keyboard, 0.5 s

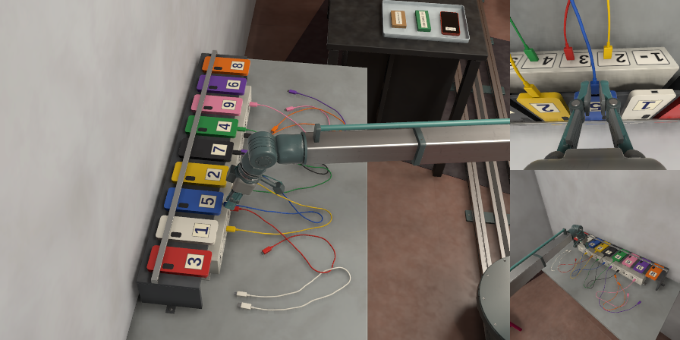R -63 1307 1043, -36 93 4, -11 0 -99, 12. Base. Camera 1434, 0 75 66, 100 0 0

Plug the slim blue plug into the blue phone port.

> a2 x12
